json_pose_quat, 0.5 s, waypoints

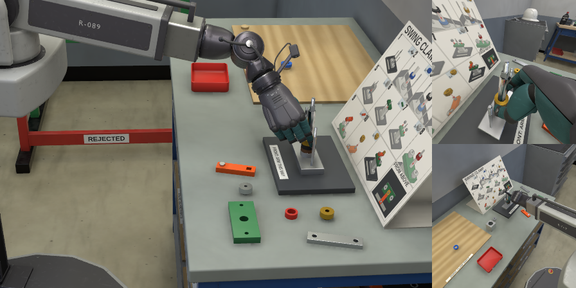R 714 -82 932, 51 13 -85, 25 -97 0, 9, tips 15 25 122, 16 66 123, 6 33 78, -8 29 71, -16 30 61. Camera 589 -1377 1661, -5 86 -50, 100 7 3
{"arm": {"position": [0.714, -0.082, 0.932], "rotation": [0.032, -0.954, -0.121, -0.271], "gripper": 0.009, "thumb": [0.015, 0.025, 0.122], "index": [0.016, 0.066, 0.123], "middle": [0.006, 0.033, 0.078], "ring": [-0.008, 0.029, 0.071], "little": [-0.016, 0.030, 0.061]}}

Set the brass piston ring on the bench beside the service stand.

{"arm": {"position": [0.714, -0.082, 0.975], "gripper": 0.000, "thumb": [0.016, 0.039, 0.119], "index": [0.017, 0.057, 0.121], "middle": [0.007, 0.032, 0.071], "ring": [-0.008, 0.028, 0.064], "little": [-0.016, 0.031, 0.058]}}
